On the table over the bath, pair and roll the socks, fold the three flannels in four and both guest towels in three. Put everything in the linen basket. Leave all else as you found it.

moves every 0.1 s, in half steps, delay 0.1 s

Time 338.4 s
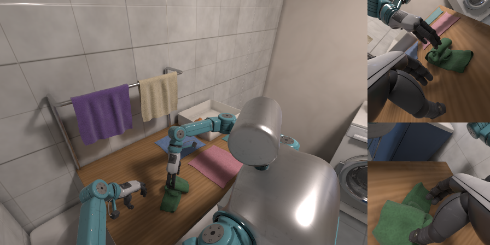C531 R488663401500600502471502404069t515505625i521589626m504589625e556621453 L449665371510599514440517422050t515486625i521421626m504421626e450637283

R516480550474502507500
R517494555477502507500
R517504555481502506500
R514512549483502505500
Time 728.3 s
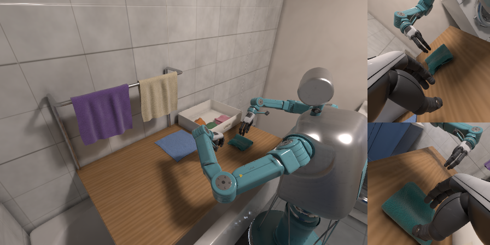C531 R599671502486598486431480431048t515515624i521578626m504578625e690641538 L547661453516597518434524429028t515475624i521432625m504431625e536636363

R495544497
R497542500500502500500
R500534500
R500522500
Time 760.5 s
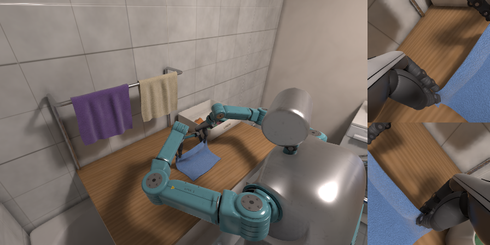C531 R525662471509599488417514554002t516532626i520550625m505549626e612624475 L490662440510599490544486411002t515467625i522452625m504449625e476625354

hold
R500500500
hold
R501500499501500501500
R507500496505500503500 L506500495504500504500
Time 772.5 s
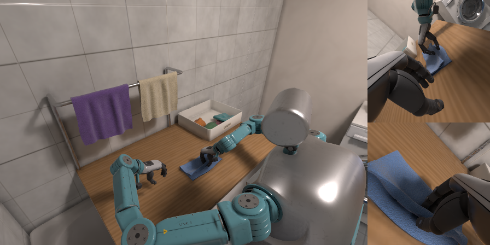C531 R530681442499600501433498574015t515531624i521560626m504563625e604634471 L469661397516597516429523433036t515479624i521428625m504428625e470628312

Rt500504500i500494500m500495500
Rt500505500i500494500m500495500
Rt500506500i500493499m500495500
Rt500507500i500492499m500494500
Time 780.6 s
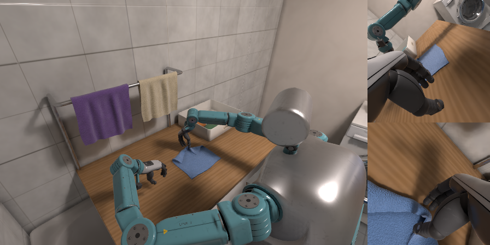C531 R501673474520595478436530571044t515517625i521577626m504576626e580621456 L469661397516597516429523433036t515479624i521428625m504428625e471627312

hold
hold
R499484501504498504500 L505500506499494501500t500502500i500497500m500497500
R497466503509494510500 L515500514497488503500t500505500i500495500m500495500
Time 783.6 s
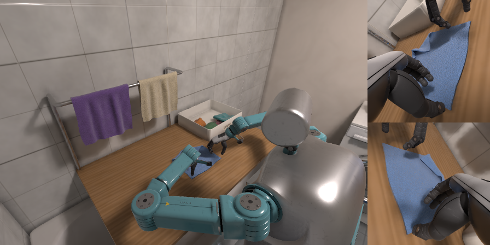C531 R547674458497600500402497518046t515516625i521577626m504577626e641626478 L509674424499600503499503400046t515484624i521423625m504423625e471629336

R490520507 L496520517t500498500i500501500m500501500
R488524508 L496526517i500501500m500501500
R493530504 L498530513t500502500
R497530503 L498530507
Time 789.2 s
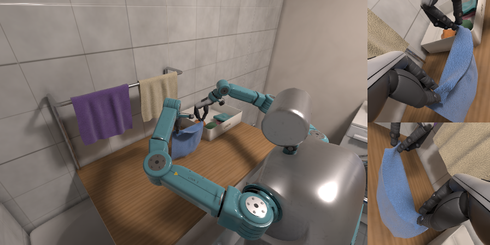C531 R521627480496600501402496518001t515534625i521550625m505551626e614604475 L489627451500600504500504400003t515467626i521448626m504448627e479604359

R494490505 L493490507500500500500
hold
R500500500
R500500500499500499500
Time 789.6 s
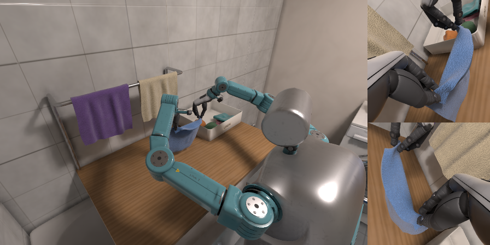C531 R520625481496600501402496518001t515534625i521550625m505551626e613604475 L488625453500600504499504400003t515467626i521448626m504448627e480604360

hold
hold
hold
hold
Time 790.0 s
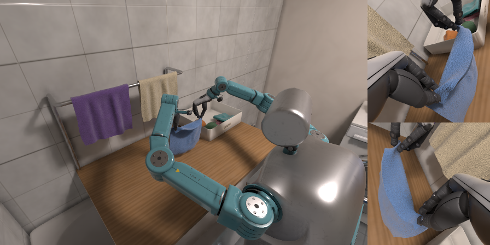C531 R520625481497600500402497518001t515534625i521550625m505551626e613604475 L488625453500600504499504400003t515467626i521448626m504448627e480604360

hold
hold
hold
hold
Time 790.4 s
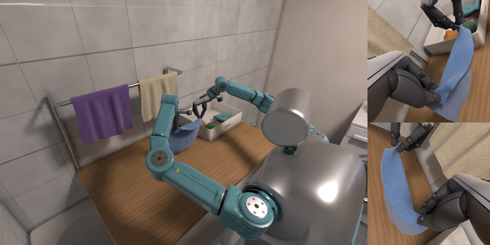C531 R520625481497600500402497518001t515534625i521550625m505551626e613604475 L488625453500600504499504400003t515467626i521448626m504448627e480604360

hold
hold
hold
hold
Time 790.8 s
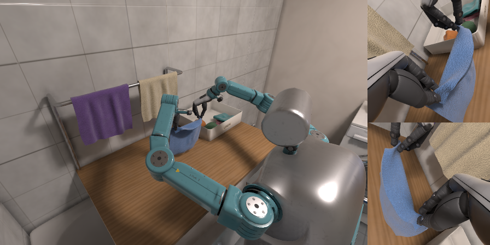C531 R520625481497600500402497518001t515534625i521550625m505551626e613604475 L488625453500600504500504400003t515467626i521448626m504448627e480604360

hold
hold
hold
hold
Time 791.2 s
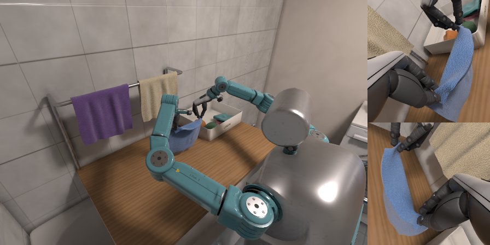C531 R520625481497600500402497518001t515534625i521550625m505551626e613604475 L488625453500600504500504400003t515467626i521448626m504448627e480604360

hold
hold
hold
hold
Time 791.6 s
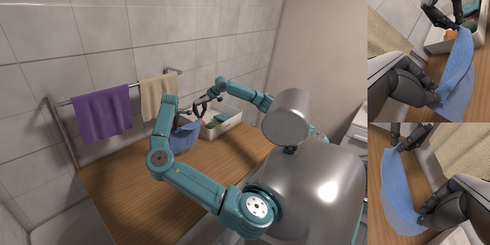C531 R520625481497600500402497518001t515534625i521550625m505551626e613604475 L488625453500600504499504400003t515467626i521448626m504448627e480604360

hold
hold
hold
hold
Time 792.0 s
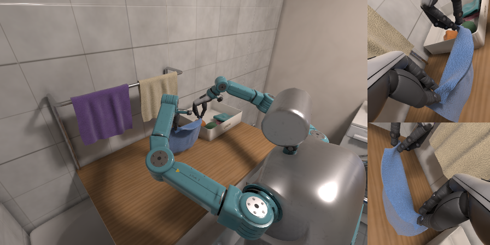C531 R520625481497600500402497518001t515534625i521550625m505551626e613604475 L488625453500600504499504400003t515467626i521448626m504448627e480604360

hold
hold
hold
hold
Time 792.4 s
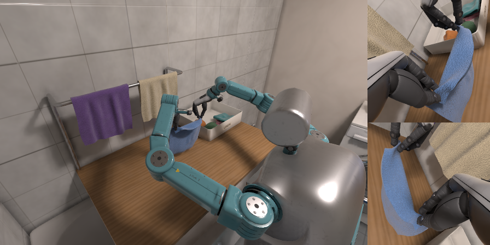C531 R520625481497600500402497518001t515534625i521550625m505551626e613604475 L488625453500600504499504400003t515467626i521448626m504448627e480604360

R509500489 L509500489
R520500477e524494506 L520500477
R530500465 L530500465
R538500458 L536500457499500499500
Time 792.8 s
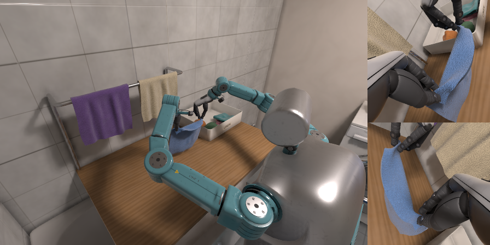C531 R523625478496600501402496518001t515534625i521550625m505551626e617603476 L491625449499600504500504400003t515467626i521448626m504448627e478604356

R541500453 L541502450
R543502449 L544502447e485496462
R544502447 L544502447e487494461
R544502447 L544502447
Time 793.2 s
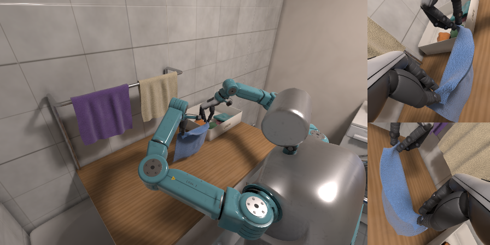C531 R532625467496600501402496518001t515534625i521550625m505551626e625603477 L499625439500600504500504400003t515467626i521448626m504448627e474604348

R544504447 L544504447
R544506447 L543506449
R543506449499500499500 L541508447
R541508450497500497500 L543510449497500497500
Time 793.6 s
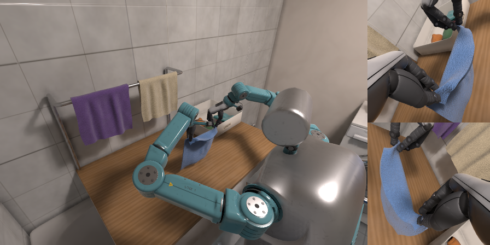C531 R541626456496600501402496518002t515534625i521550625m505551626e631603478 L509626427500600504500504400003t515467626i521448626m504448627e472604342

R538514455496500496500 L537512454496500496500
R532516461496500496500t502515496e516494499 L530514462495500497500
R524514470 L523512472
R515508478 L517508480
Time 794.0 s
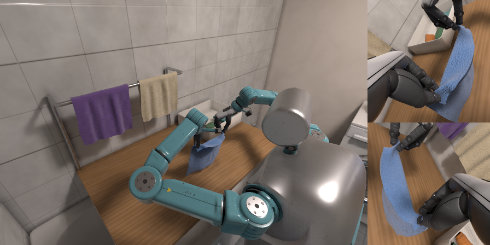C531 R549629447498600499402499518001t515534626i521550626m505551626e635602478 L516629418502600501500501400003t515467626i521448626m504448627e472605339

R506504489497500500500m500496498 L509504489499500499500
hold
R500500500499500499500
hold
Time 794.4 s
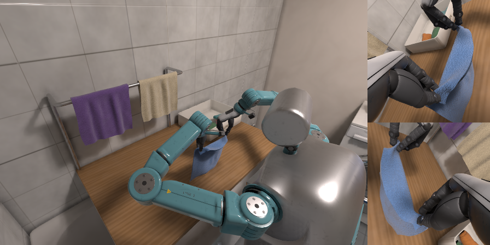C531 R550630445498600498402499518001t514534626i521550626m504551626e635603478 L518630416502600501500501400003t515467626i521449626m504448627e471605338

hold
hold
R501502501 L499502501
R498508504 L497510503499502499500
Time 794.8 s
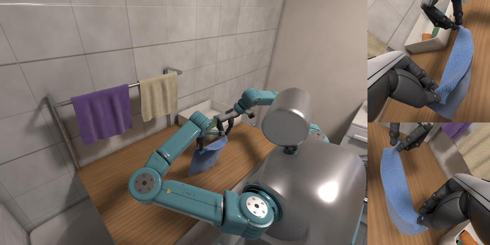C531 R550630445499600498402499518001t514534626i521550626m504551626e635603478 L518630416502600501500501400003t515467626i521449626m504448627e471605338

R493516507499500499500 L493518507497500497500e499506499
R488526511496500496500 L489526512496500496500e499506499
R486532515495500494500 L486530515496500496500e499514501
R485534519493500495500 L483534517496500496500
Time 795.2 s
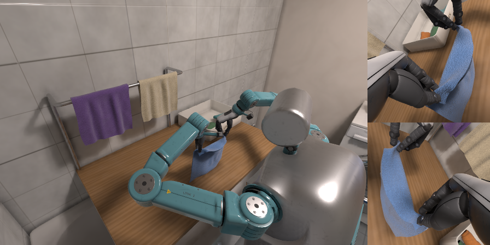C531 R549634446501600496402502518001t514534626i521550626m504551626e634605478 L516634417505600499499499400003t515467626i521449626m504448627e471607338

R482536522495500497500 L480536520495500497500
R479534524496500496500 L480534523493500495500
R479532524495500494500 L479530524495500494500
R479530524493500495500 L477530526496500496500
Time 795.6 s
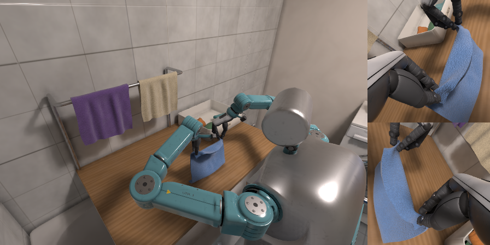C531 R545641451505600492402506518001t514534626i521550626m504551626e632609479 L512641422508599494499494400003t515467626i521449626m504448627e471611340

R476528524495500497500 L477530526496500496500
R477530526496500496500 L477530526496500496500
R477530526497500497500 L476530524496500496500t501484495
R477530526497500497500 L477530526
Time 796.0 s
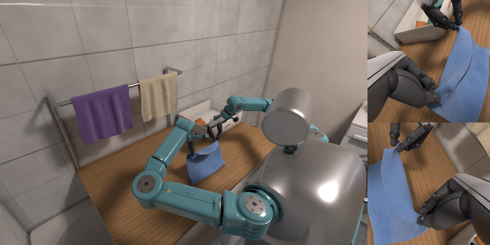C531 R540648456508599488402510517001t514534626i521550626m504551626e628613479 L507648427512599491499491400003t515467626i521449626m504449627e472615344

R477528526 L477528526499500499500
R477528526499500499500 L477528526i499508497
R477530526 L477528526497500500500
R477528526499500499500 L477530526
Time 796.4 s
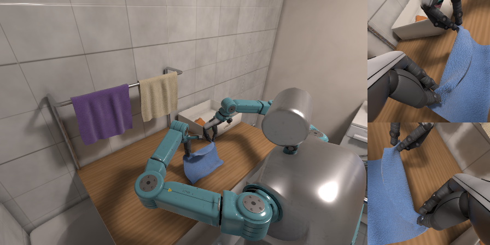C531 R535654462510599486402512517001t514534626i521550626m504551626e624616478 L503654433513599489498489401003t515467626i521449626m504449627e473619347

R477528526 L477530526
R477530523501500501500e485508498 L477528523
R479530524503500503500 L477528523503500500500
R480524523503500503500 L482526522504500502500
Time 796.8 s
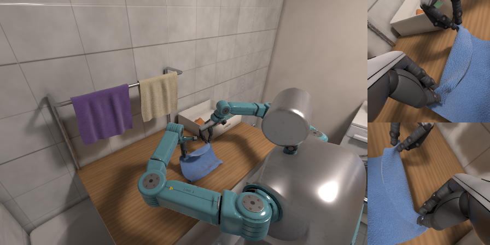C531 R530660467510598486402513517001t514534626i521550626m504551626e621619478 L498660438513598488499488401003t515467626i521449626m504449627e474622350

R482522519503500503500 L483522520
R488518513 L488516513503498503500e503500506
R492512509 L491512508
R496506504501502501500 L494506505501500501500
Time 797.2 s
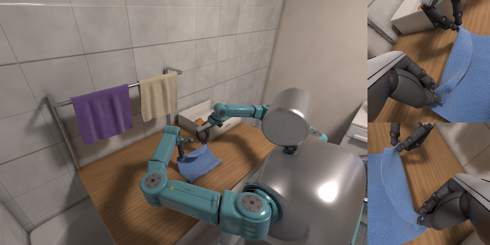C531 R527665471509599487402511517001t514534626i521550626m504551626e619621477 L495665442512599490499490400003t515467626i521448626m504449627e475623352

R499502501
hold
L501498499
hold
